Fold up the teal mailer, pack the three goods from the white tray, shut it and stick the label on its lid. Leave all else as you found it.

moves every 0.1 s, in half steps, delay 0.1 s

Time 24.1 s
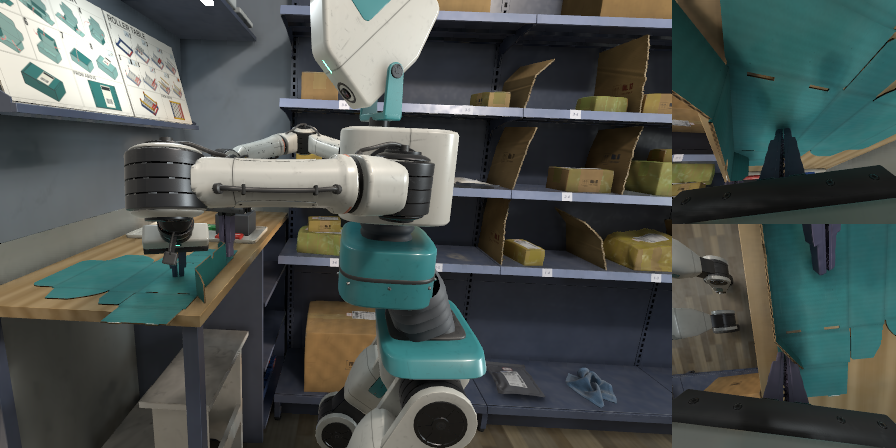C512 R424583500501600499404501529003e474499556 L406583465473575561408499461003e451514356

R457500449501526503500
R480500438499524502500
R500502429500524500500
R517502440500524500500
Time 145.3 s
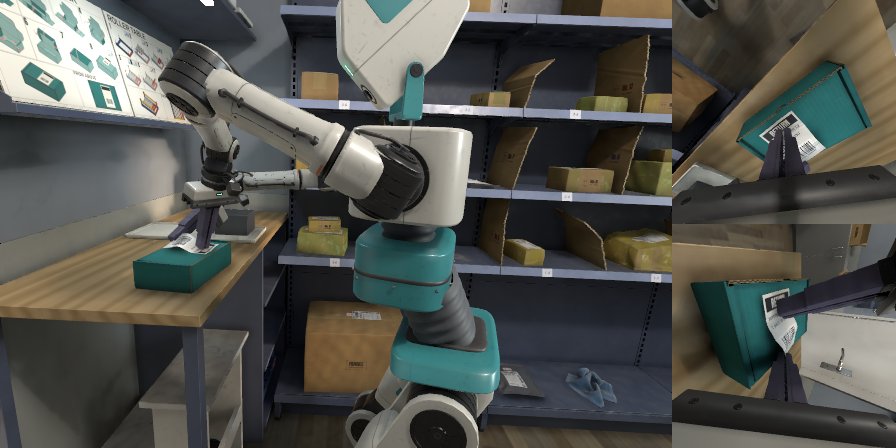C512 R396566480461550423477413456001e497527542 L417569475472594521440500420003e449481391

hold
hold
R495496497500502500521
R494494494
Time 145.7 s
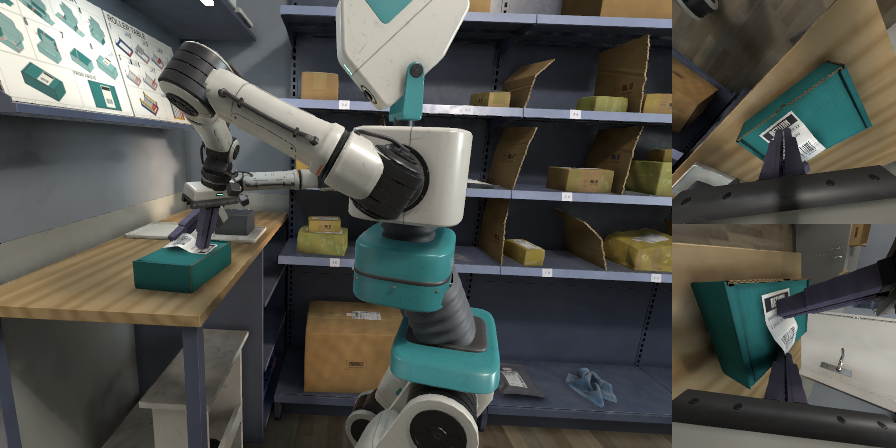C512 R396566480461550423477413456001e497527542 L417569475472594521440500420003e449481391

R493488493
R491486492
hold
R499498502
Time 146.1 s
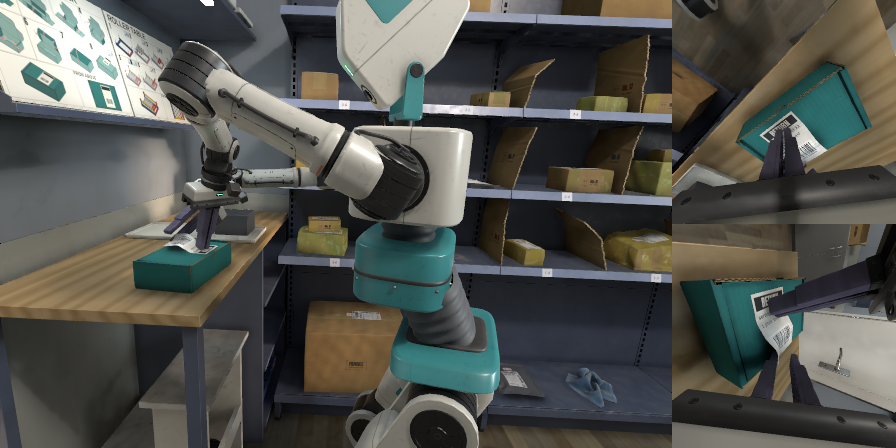C512 R396564478460550423477413456022e496526542 L417569475472594521440500420003e449481391

R506490513
R512482529500500500512
R515476533498502496500
R516472531495504492506 L499510497
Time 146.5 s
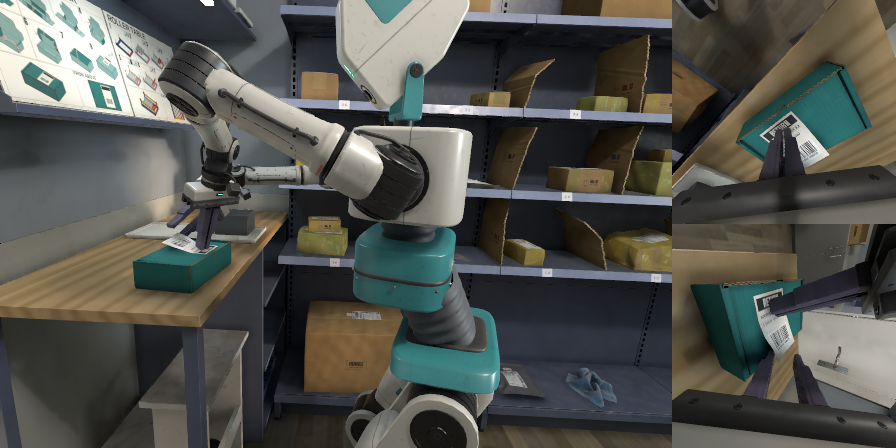C512 R397561482460550423477413456034e498525545 L417569475472594521439500420003e449481391

R520456539494508487500 L492496497
R526436552490512482500 L481484500
R528424556490512479500 L457484504
R527422550490512479500 L444498507
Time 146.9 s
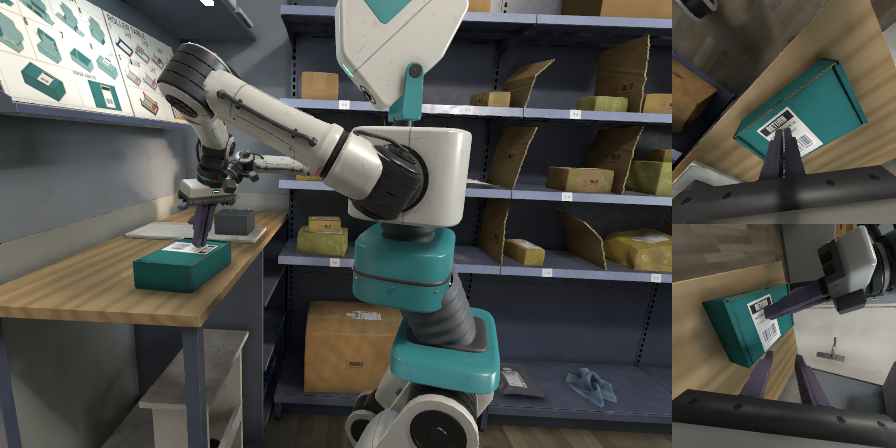C512 R402550492460550423464414463040e503520552 L414567475473594520439500420003e449481391

R520440536491510485500 L461516506
R512462522494506491500 L486524503e496512507
R506480509496502495500 L497516501e499502502
L498512499
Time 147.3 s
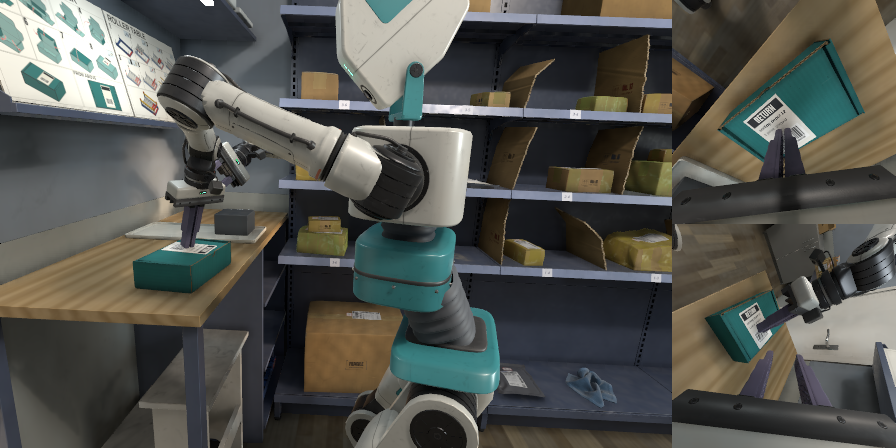C512 R406538499460550423453417470040e508513557 L408568476473594520439500420004e447485393

R496504502 L493500500
L480486502
L458486506
L445498508
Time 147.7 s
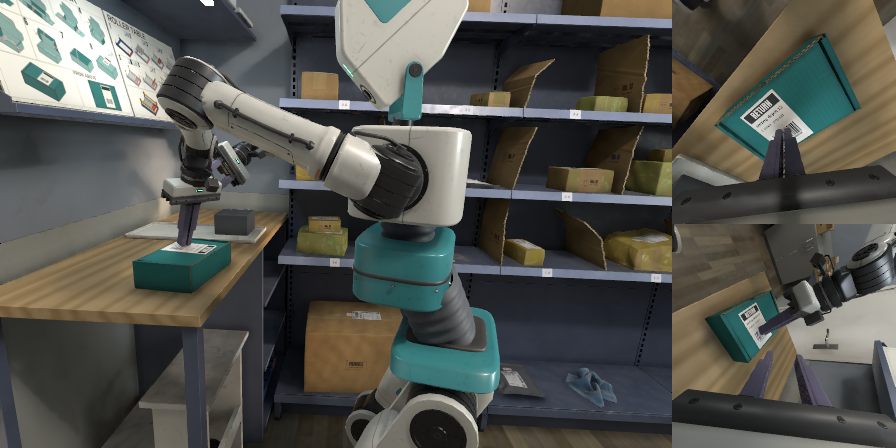C512 R406538500460550423453417471040e508513557 L404567476473594520439500420003e447485393

L461516506e495522516
L486524503e498510506
L500518500e499504502
L500518500e500504500
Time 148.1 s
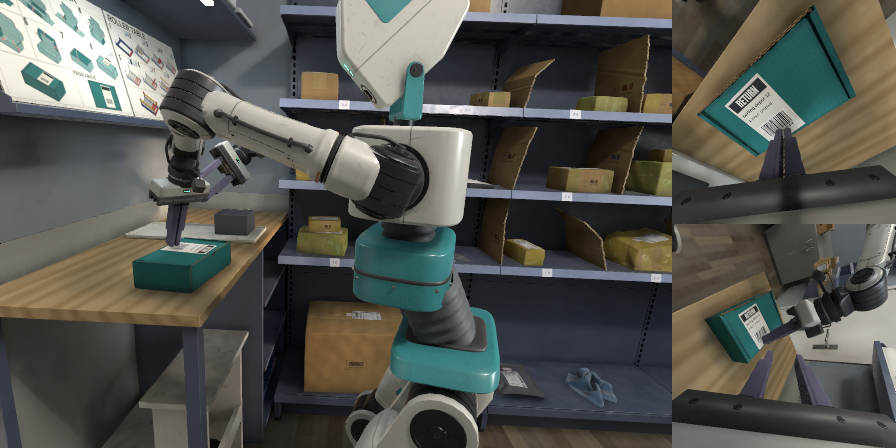C512 R406537499460550423453417471040e507513556 L398568477473594521440500420004e446489396

hold
hold
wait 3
R494504501
hold
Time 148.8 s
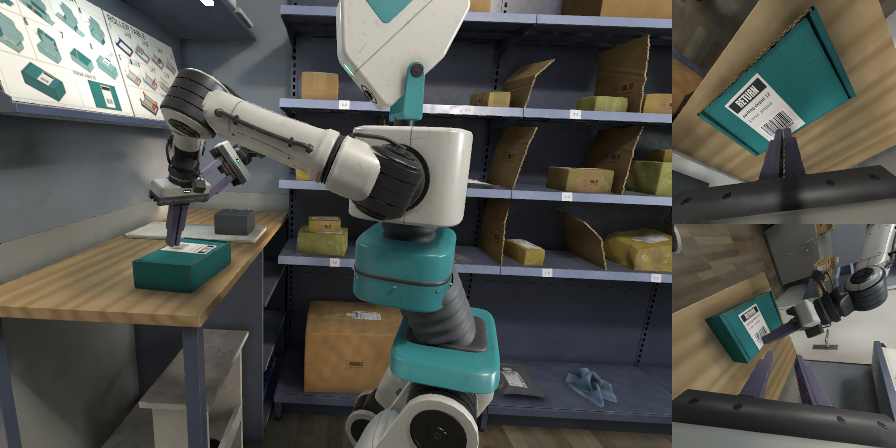C512 R406538500460550423453417471040e508513556 L398568477472594521440500420004e446488396

hold
hold
L501502498501502498511
L503486492501502498520
L510462473500500500500
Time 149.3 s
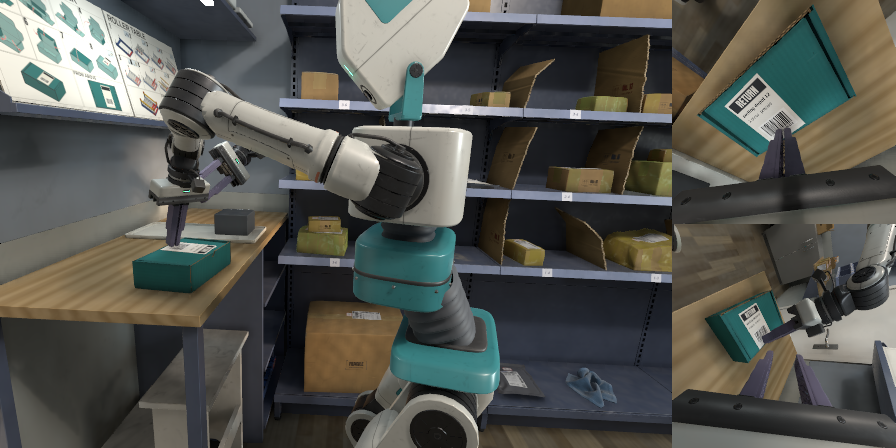C512 R406538500460550423453417471040e507513556 L398568477474594521439500421003e446489396

L520442451500498500530
L528446423500500500500e517456418
R500500500 L535458401500500500507e523460396
L540466388e529472383
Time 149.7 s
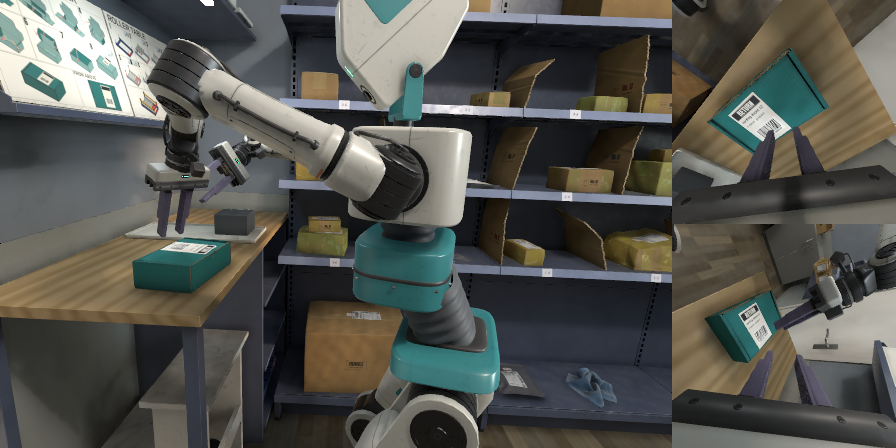C512 R406538500460550423453417471040e507513556 L402557463473594521439500421040e448482384

L544470383e535486382
L541474391e538496389
L536478402e539504406
L527484427
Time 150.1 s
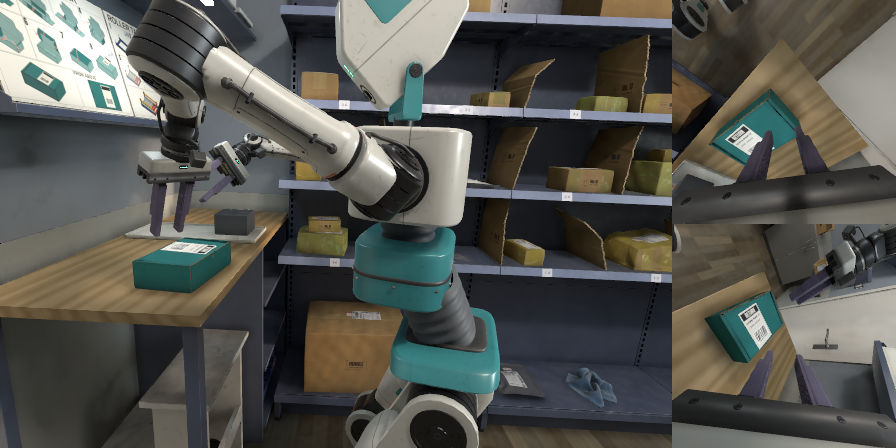C512 R406538500460550423453417471040e507513556 L411550439472594522439500421040e456478358

L517490454
L507496478
L502498494
L501500498
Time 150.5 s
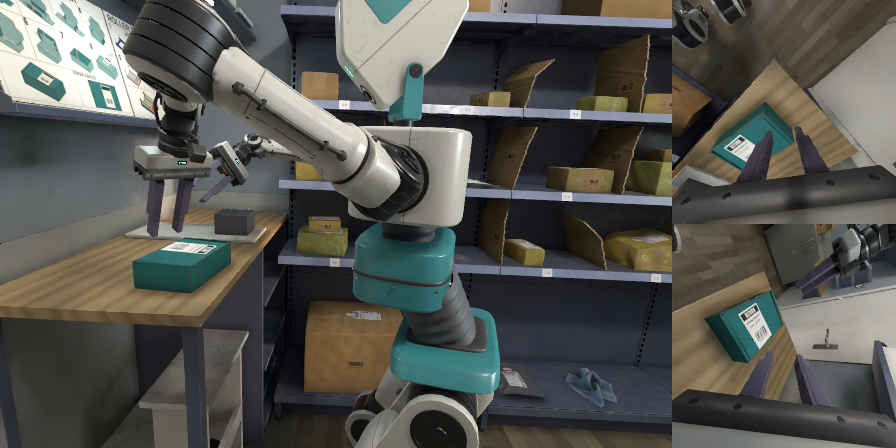C512 R406538500460550423453417471040e507513556 L415548431473594521439500421040e461479347

hold
hold
hold
hold
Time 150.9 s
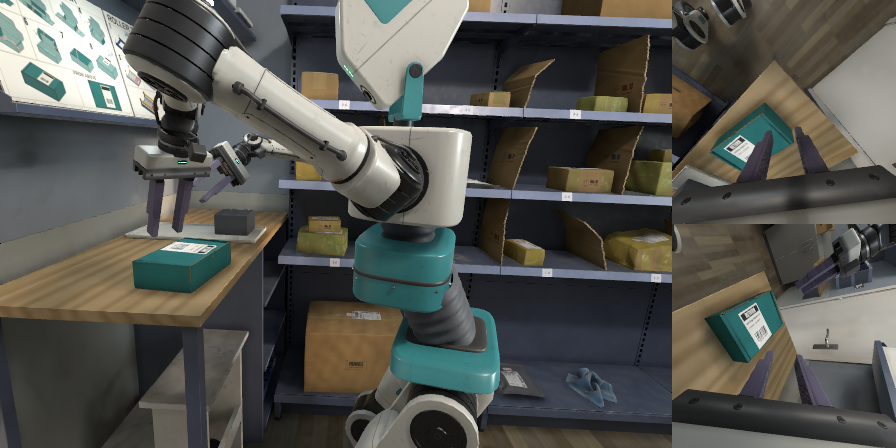C512 R406538500460550423453417471040e507513556 L415548431473594521439500421040e461479347

hold
hold
hold
hold
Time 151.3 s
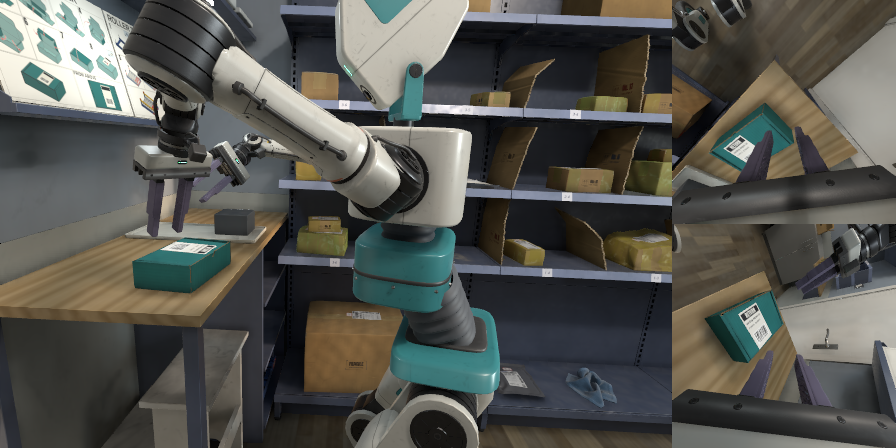C512 R406538500460550423453417471040e507513556 L415548431473594521439500421040e461479347

done
